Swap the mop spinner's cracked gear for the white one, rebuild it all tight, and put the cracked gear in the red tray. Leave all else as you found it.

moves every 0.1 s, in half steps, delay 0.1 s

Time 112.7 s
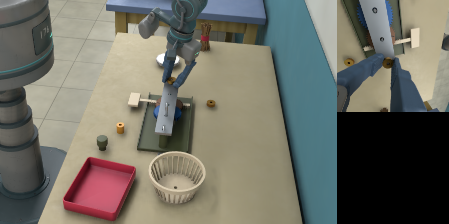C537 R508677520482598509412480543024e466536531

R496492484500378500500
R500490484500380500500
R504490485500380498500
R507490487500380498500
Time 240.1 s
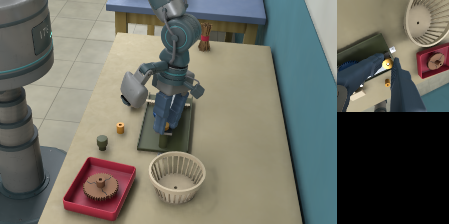C537 R504677464485598487426480435023e459544507

R492498515500608500500
R494498517500618500500
R498498518500622498500
R502498518500622498500
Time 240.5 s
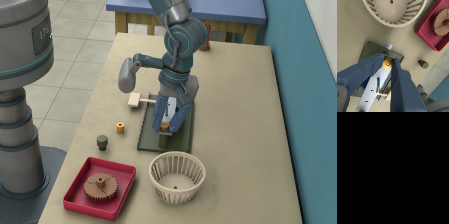C537 R503677466480598501402480503023e458548505

R504498516500622500500
R508498513500620500500
R509498511500620498500
R511498509500622498500
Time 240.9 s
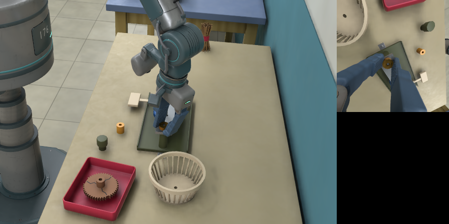C537 R505677469488598515440481578023e456549501

R513498507500622500500
R514498502500620500500
R514498498500620500500
R512498497500620500500
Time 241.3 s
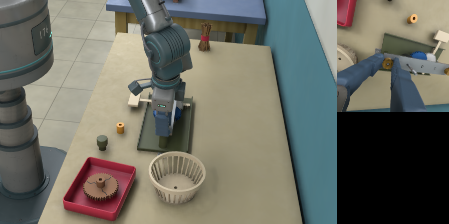C537 R508677469504598519523481595023e453545499

R511498493500620500500
R509498491500620500500
R505498489500614500500
R503498492500582500500
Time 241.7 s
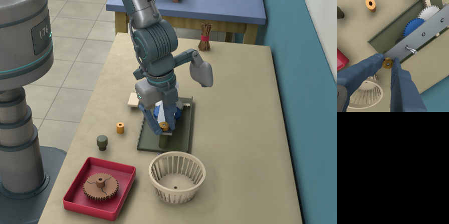C537 R510677468517598508589481542023e451540500

R500498496500546500511
R500498500500520498500
R498496500
hold
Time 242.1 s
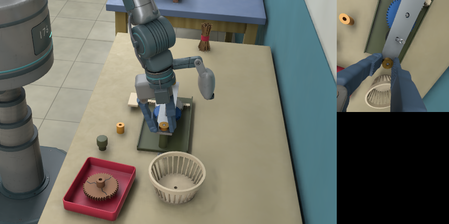C537 R511677466520598500598480502031e452538502

R498496500
hold
hold
R501494506500470500500
R503492512500438500500
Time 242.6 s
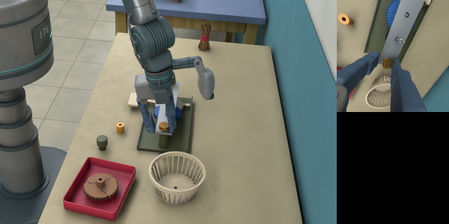C537 R511677466520598501598480502035e451538502

R500492516500408500500
R492496519500390500500
R488498515500382500500
R483496514500380500500
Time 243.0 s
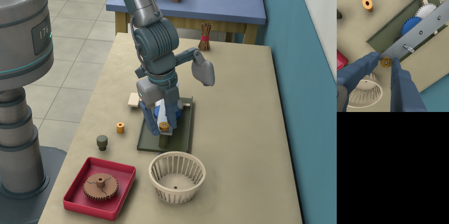C537 R511676468517598510585481549035e452541500

R481496510500380500500
R481498506500380500500
R480498502500380500500
R480498498498380500500
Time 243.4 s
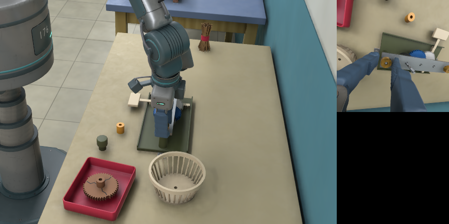C537 R507676470501598519505481598035e453545500

R481496494498380500500
R483496490500380502500
R487498487500380502500
R490498485498380500500
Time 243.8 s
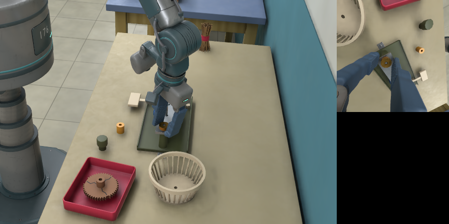C537 R503676469486598513426481565035e456547502

R494496485498380500500
R498496484498380500500
R502496484498380500500
R504496485498388500500
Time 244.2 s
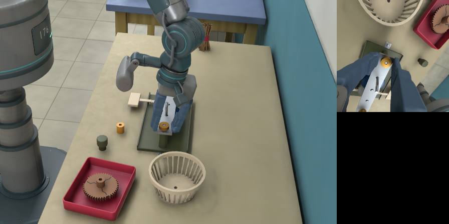C537 R503677465481598497403481483035e458546505

R507498493500420500500
R508500501500454500465
R504502504498480500500
hold
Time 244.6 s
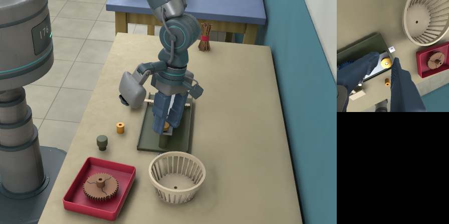C537 R504677463486598487431481431034e458543507

hold
R498498502
hold
hold
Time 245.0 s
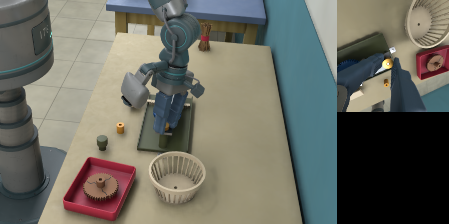C537 R505677463486598486433480429023e459543508

hold
R494498505502528498500
R493498507502560498500
R491498511500590500500
R492498515500610500500
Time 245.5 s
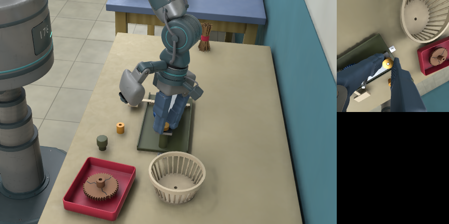C537 R504677464484598489419481445023e459545507

R494498517500620500500
R498498516500620498500
R502498516500620498500
R504498516500622498500
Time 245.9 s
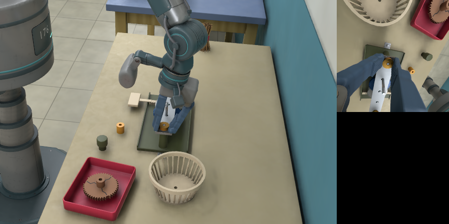C537 R504677467481598504405481523023e458548504

R508498513500622498500
R509498511500622498500
R511498509500620498500
R513498507500620498500
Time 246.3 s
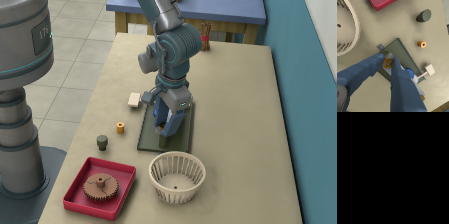C537 R505677469491598517458481589023e455548500

R512498503500622498500
R512498499500622498500
R512498497500620500500
R509498493500620500500
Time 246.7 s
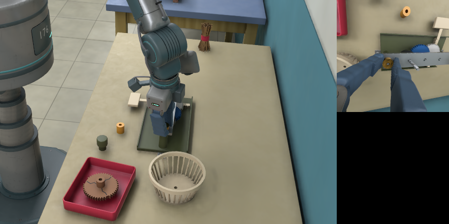C537 R508677469508598517543481588023e452544499

R507498491500622498500
R505498489500614498500
R501498494500582500500
R500498498500546500511
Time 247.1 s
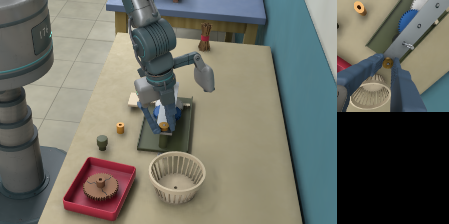C537 R510677467518598505595481524023e451539501

R500498500500520498500
R498496502
R498496502500500500500
hold
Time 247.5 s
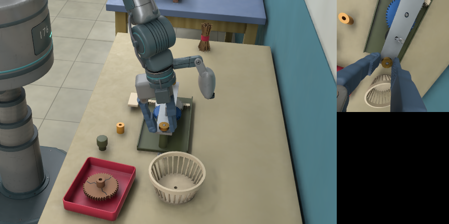C537 R511677466519598501598481503034e451538502

hold
hold
R501494508500458500500
R502492514500416500500
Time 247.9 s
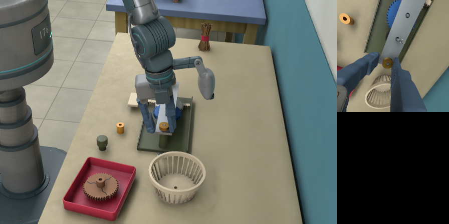C537 R511677466519598501598481503034e451539502

R498494516500394500500
R490496519500384500500
R486496516500380500500
R483496512500380500500
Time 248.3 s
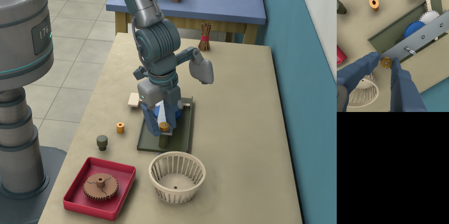C537 R510677469514598513572481567034e452541500

R481498508500380500500
R480498504500380500500
R480496500500380500500
R479496496500380502500
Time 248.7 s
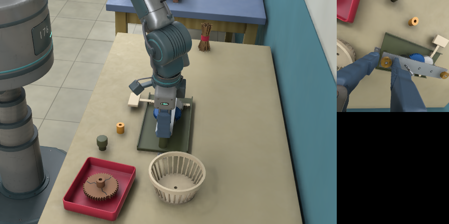C537 R507677470499598519493481598034e454545500

R481496492500380502500
R485498490500380500500
R488498487500380500500
R492498485498386500500
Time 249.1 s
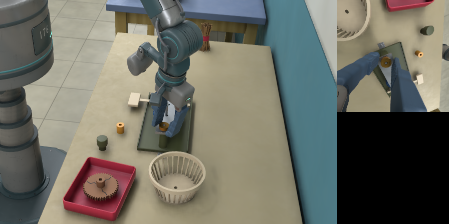C537 R503677469485598511419481556034e457547502

R499498490498418500500
R506500495498452500465
R504500498498480500500
R500500500
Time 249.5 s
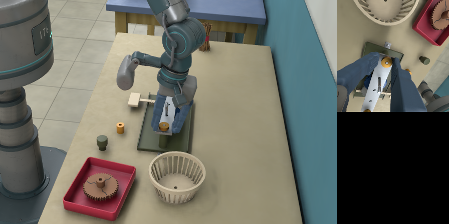C537 R503677466481598500402481498034e458547505

R498498502500500500500
hold
hold
hold
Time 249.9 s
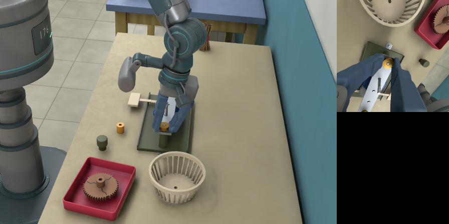C537 R504677466481598499402481495023e459547505

hold
R497498506500530500500
R497498510500562500500
R499498512500592500500
R502498514500610500500
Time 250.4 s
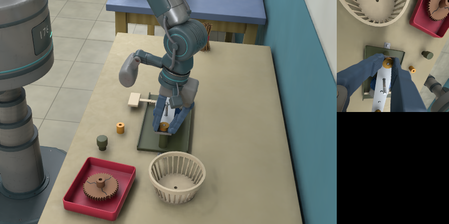C537 R504677467481598505405481525023e458548504

R506498513500618500500
R508498513500620498500
R511498511500622498500
R513498507500622500500
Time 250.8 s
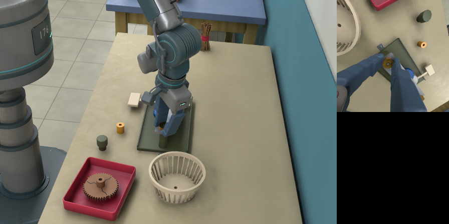C537 R505677469492598517457481588023e456548501

R513498505500622500500
R512498501500620500500
R512498499500620500500
R511498495500620500500
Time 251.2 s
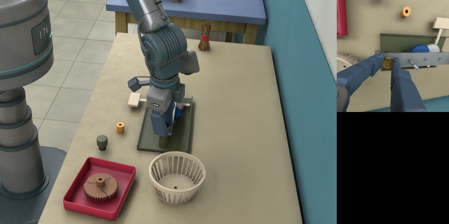C537 R508677469508598517543481588023e453545499

R509498493500620500500
R507498489500618500500
R503498490500612500500
R501498490500604500500
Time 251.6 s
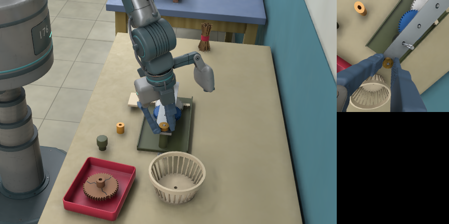C537 R510677467518598505595481523023e451540501

R499498490500596500500
R497498490500590500500
R495498492500586500500
R495498494500568500500
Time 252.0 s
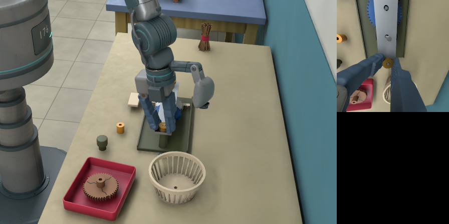C537 R510677465517598492588481457023e452538504

R496498496500546498500
R496498498498526498500
hold
hold
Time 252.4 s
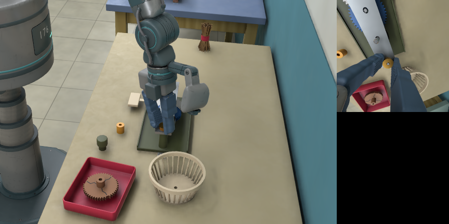C537 R509677464514598488574481435023e453537505

R498498500500506498500
hold
hold
R498498498500520498500
R496498498500534498500
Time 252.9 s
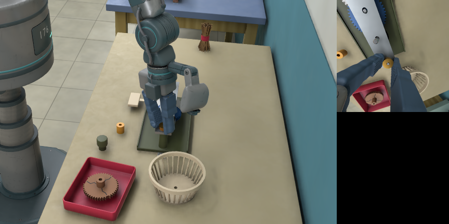C537 R509677464514598487573481434023e453537505

R496498498500540500500
R496498498500538500500
R496498500500528498500
hold
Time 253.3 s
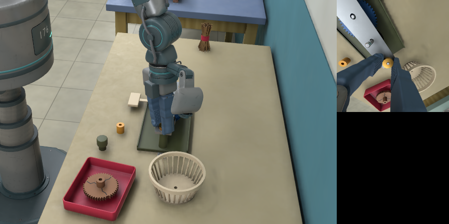C537 R509677463510598485556482419024e454538506

hold
R498498502498506500510
hold
hold
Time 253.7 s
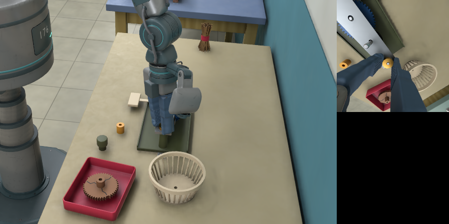C537 R509677463510598484554481418026e454538506

hold
hold
R498498500
R500492498500498500500
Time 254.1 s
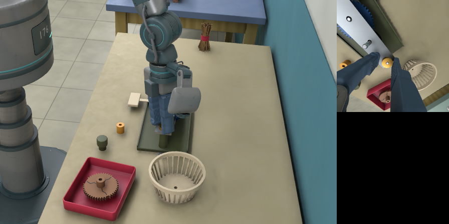C537 R509677463510598484552481417033e454538507

R496472502500494500500
R491452509502484500500
R469462526504454504500
R448484540507424507500
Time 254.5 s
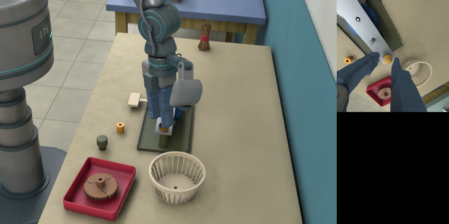C537 R508671464511598486560482422034e452534507

R439506549507410509500
R439516549507408511500
R439526549506410513500
R439532547502410514500
